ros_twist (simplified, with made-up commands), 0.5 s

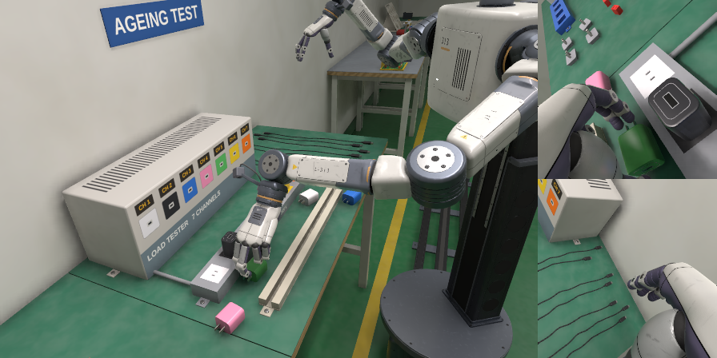R 356 -485 344, 0 0 -100, 100 0 0, 96, tips 15 -12 123, 21 106 124, 4 106 125, -13 107 122, -28 104 102. L 696 214 42, 0 0 -100, -66 -75 0, 60, tips 15 -9 124, 24 -84 125, 6 -84 125, -10 -40 66, -21 -39 59. Base. Camera 725 856 608, -10 -87 -49, -99 16 -7

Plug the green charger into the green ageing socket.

right_twist: {linear: {x: 0.000, y: 0.000, z: 0.000}, angular: {x: 0.00, y: 0.00, z: 0.00}}
right_gripper: {position: 0.096}
right_thumb: {thumb_x: 0.000, thumb_y: 0.000, thumb_z: 0.000}
right_index: {index_x: 0.000, index_y: 0.000, index_z: 0.000}
right_middle: {middle_x: 0.000, middle_y: 0.000, middle_z: 0.000}
right_ring: {ring_x: 0.000, ring_y: 0.000, ring_z: 0.000}
right_little: {little_x: 0.000, little_y: 0.000, little_z: 0.000}
left_twist: {linear: {x: 0.000, y: 0.000, z: -0.005}, angular: {x: -0.01, y: -0.02, z: 0.00}}
left_gripper: {position: 0.054}
left_thumb: {thumb_x: 0.000, thumb_y: -0.012, thumb_z: 0.000}
left_index: {index_x: 0.000, index_y: 0.010, index_z: 0.000}
left_middle: {middle_x: 0.000, middle_y: 0.010, middle_z: 0.000}
left_ring: {ring_x: 0.000, ring_y: 0.000, ring_z: 0.000}
left_little: {little_x: 0.000, little_y: 0.000, little_z: 0.000}
cmd_vel: {linear: {x: 0.000, y: 0.000}, angular: {z: 0.000}}
